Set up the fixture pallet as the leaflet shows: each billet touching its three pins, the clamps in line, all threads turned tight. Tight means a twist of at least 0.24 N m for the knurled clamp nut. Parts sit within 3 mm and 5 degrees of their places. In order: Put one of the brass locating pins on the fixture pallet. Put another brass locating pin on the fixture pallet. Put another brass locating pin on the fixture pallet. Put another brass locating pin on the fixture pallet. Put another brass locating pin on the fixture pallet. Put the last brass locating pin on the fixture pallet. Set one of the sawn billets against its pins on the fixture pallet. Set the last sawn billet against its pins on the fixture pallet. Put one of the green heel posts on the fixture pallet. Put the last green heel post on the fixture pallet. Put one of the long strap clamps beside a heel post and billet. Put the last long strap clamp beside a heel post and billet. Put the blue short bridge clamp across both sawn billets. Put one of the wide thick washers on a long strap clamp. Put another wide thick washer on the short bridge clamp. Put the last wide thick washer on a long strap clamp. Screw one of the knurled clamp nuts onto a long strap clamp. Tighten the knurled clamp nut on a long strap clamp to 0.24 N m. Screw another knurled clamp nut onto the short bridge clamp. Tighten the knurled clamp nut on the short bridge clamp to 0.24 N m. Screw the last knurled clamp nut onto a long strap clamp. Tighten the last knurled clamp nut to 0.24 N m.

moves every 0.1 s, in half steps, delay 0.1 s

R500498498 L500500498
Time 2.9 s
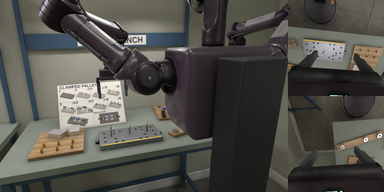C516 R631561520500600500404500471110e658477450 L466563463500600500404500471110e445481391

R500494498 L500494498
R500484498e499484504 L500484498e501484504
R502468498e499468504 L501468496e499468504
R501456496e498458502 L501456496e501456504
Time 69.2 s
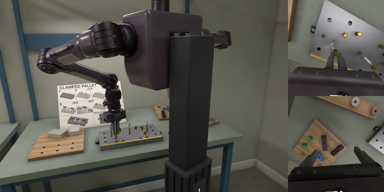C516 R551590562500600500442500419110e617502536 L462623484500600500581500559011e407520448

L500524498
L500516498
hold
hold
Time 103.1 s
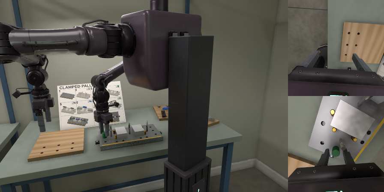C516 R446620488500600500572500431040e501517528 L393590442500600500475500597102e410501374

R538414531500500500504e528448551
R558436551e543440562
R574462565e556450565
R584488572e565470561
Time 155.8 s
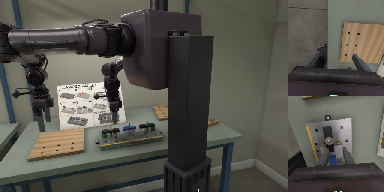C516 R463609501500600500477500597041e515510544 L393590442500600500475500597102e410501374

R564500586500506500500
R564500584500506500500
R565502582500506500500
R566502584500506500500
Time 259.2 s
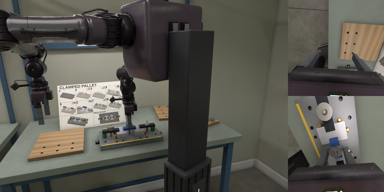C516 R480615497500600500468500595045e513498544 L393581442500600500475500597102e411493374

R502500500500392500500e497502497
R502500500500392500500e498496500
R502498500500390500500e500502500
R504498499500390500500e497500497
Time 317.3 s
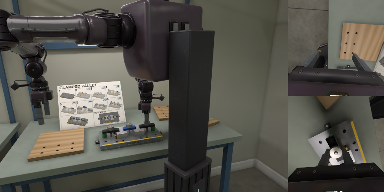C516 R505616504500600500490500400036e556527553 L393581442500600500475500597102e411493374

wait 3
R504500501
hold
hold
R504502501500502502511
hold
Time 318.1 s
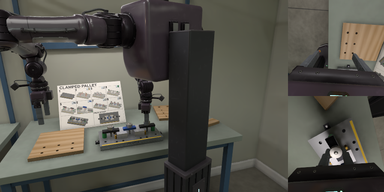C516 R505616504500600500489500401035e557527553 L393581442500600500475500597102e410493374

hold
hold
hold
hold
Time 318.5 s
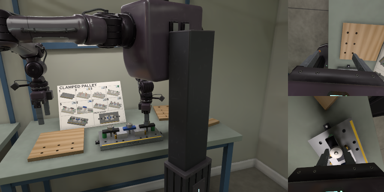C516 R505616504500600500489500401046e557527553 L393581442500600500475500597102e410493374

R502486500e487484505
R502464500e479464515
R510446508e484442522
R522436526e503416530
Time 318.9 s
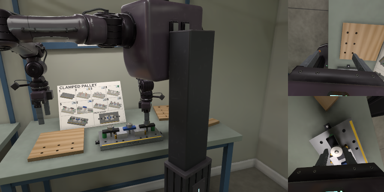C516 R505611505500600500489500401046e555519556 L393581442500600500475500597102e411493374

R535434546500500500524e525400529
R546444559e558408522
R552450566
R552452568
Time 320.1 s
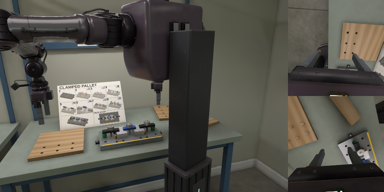C516 R524593531500600500488500401070e587496556 L393581443500600500475500597102e411493374

hold
R502500500
hold
hold
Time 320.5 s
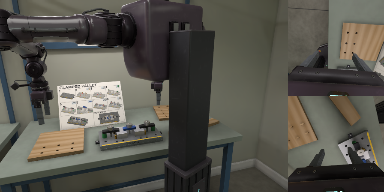C516 R524593531500600500488500401070e587496556 L393581442500600500475500597102e411493374

hold
hold
hold
hold
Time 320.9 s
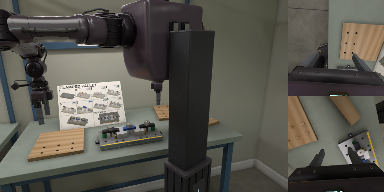C516 R524593531500600500488500401070e587496557 L393581442500600500475500597102e411493374

hold
hold
hold
hold
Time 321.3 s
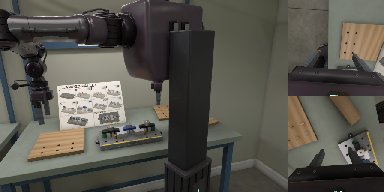C516 R524593531500600500488500401070e587496557 L393581442500600500475500597102e411493374

done
